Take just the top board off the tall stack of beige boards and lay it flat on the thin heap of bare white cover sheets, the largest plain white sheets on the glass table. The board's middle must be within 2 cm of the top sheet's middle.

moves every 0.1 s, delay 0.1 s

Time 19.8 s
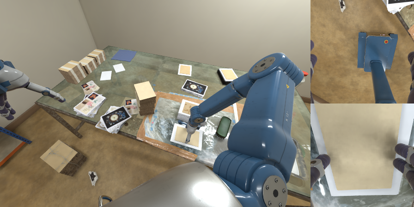C551 R554681338500600500529500596088t500447646i512552646m488552647e592550323 L397576316500600500590500543126t500575645i512426647m488426647e433496240

hold
hold
R504499495i500501500
hold
R504501494
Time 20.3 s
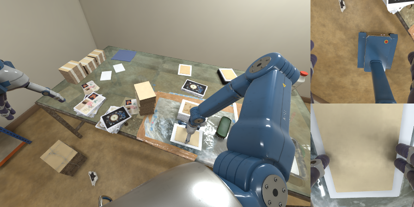C551 R554682338500600500529500596092t500444646i512554647m488554647e591550324 L397576316500600500590500543126t500575645i512426647m488426647e433496240

R504503494
R504503494
R504502495
hold
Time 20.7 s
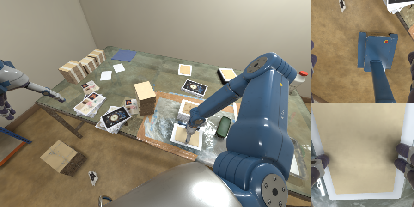C551 R554683338500600500529500596092t500444646i512554647m488554647e590551325 L397576316500600500590500543126t500575645i512426647m488426647e433496240

R504501495
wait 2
Rt500506500i500495500m500495500
hold
R504500495i500495500m500495500
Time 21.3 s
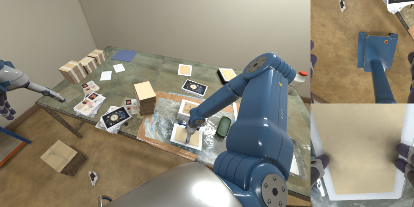C551 R554683338500600501529499596092t500445646i512554646m488554647e589551326 L397576316500600500590500543126t500575645i512426647m488426647e433496240

Ri500494500m500494500
Ri500499500m500494500
R504501494
Rt500503501i500495501
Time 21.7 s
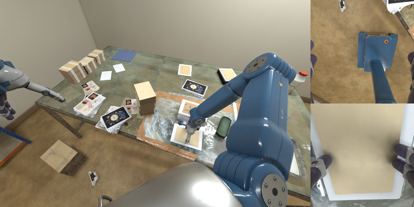C551 R554683338500600501529499596085t500448645i512551646m488551646e589551325 L397576316500600500590500543126t500575645i512426647m488426647e433496240

R504500494t500512500i500488500m500488500
Rt500521499i500482500m500482500
Rt500524498i500481499m500481499
Rt500526497i500479499m500479499
hold
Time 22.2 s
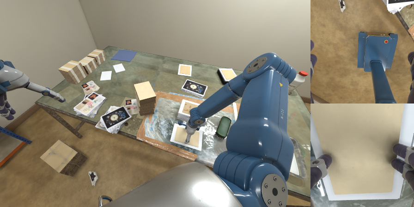C551 R554683338500600501529499596084t500448646i512550646m488550646e589551325 L397576316500600500590500543126t500575645i512426647m488426647e433496240

hold
R504501495
hold
hold
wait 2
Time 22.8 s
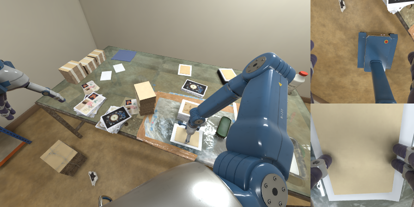C551 R554683338500600501529499596084t500448645i512549646m488550646e589551326 L397576316500600500590500543126t500575645i512426647m488426647e433496240

R504496495
R504493494
R505491495
R505490494499500499500
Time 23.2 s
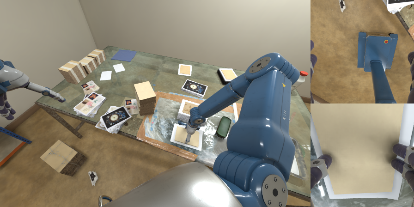C551 R554681338500600501529500596084t500448645i512549646m488550646e591550324 L397576315500600500590500543126t500575645i512426647m488426647e433496239

R505487495
R504487494
R504487495
R505488495
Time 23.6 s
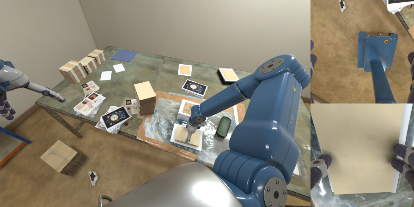C551 R554677338500600500529500596084t500448645i512549646m488550646e596550321 L397576316500600500590500543126t500575645i512426647m488426647e433496240

R506492494
hold
hold
hold
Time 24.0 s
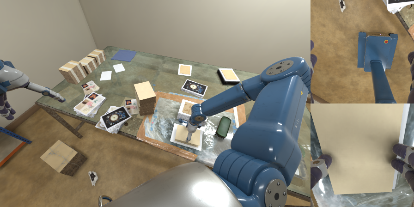C551 R554675338500600500529500596084t500448645i512549646m488550646e600550318 L397576316500600500590500543126t500575645i512426647m488426647e433496240

hold
hold
R506497496
hold
hold
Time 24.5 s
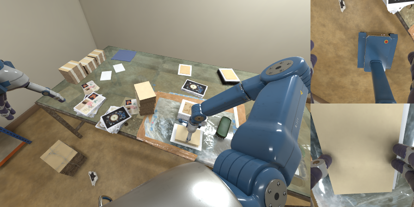C551 R554675338501600500529500596084t500448645i512549646m488550646e600550318 L397576316500600500590500543126t500575645i512426647m488426647e433496240

hold
R496497496
R484496498
R470496499
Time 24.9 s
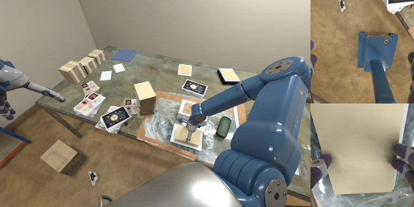C551 R553675338500600500529500596084t500448645i512549646m488550646e597549319 L397576316500600500590500543126t500575645i512426647m488426647e433496240

R460497499499500500500
R455498499499499500500
R457500498
R464501497500500501500
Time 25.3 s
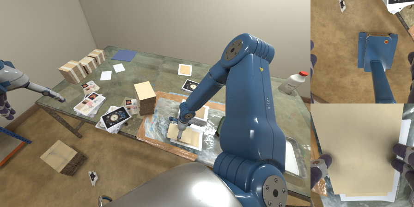C551 R538674340501600499529501596084t500448645i512549646m488550646e563538330 L397576315500600500590500543126t500575645i512426647m488426647e434496239

R471502497
R475502499
R474504501501500502500
R471507503
